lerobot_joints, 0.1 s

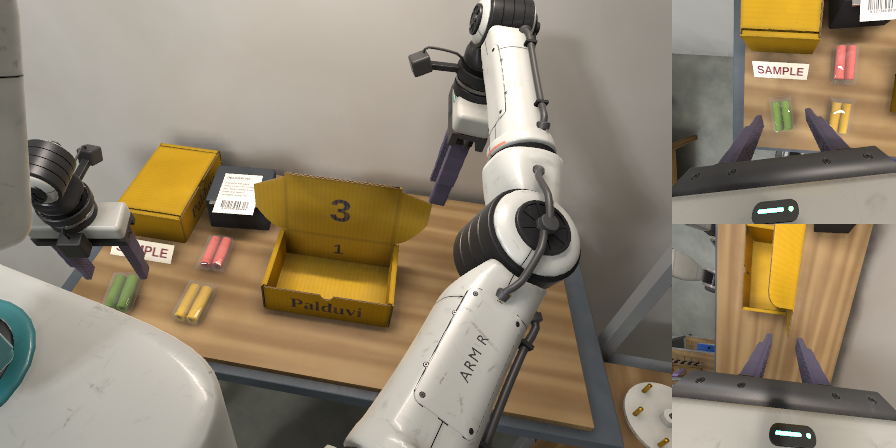R joints 97 16 -72 35 83 -106 -82, 624 -215 1032, -3 10 -99, 98 20 -1, 44. L joints 76 62 -80 135 71 -94 95, 371 247 887, 20 8 -98, 39 -92 0, 78. Torso joints 341. Base. Camera 22 -256 1517, 67 23 -71, 36 -93 4
{"right_j1.pos": 96.7, "right_j2.pos": 16.3, "right_j3.pos": -71.7, "right_j4.pos": 34.9, "right_j5.pos": 83.1, "right_j6.pos": -106.5, "right_j7.pos": -81.7, "right_grip.pos": 34, "left_j1.pos": 75.6, "left_j2.pos": 61.7, "left_j3.pos": -80.1, "left_j4.pos": 134.7, "left_j5.pos": 70.9, "left_j6.pos": -93.7, "left_j7.pos": 94.7, "left_grip.pos": 61, "t1.pos": 340.9, "forward.pos": 0.0, "left.pos": 0.0, "turn_left.pos": 0.0}

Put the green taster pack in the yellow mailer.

{"right_j1.pos": 96.6, "right_j2.pos": 16.4, "right_j3.pos": -71.7, "right_j4.pos": 35.1, "right_j5.pos": 83.1, "right_j6.pos": -106.3, "right_j7.pos": -81.7, "right_grip.pos": 34, "left_j1.pos": 70.9, "left_j2.pos": 62.2, "left_j3.pos": -84.6, "left_j4.pos": 132.9, "left_j5.pos": 63.5, "left_j6.pos": -88.5, "left_j7.pos": 94.2, "left_grip.pos": 61, "t1.pos": 342.2, "forward.pos": 0.1, "left.pos": 0.0, "turn_left.pos": 0.0}
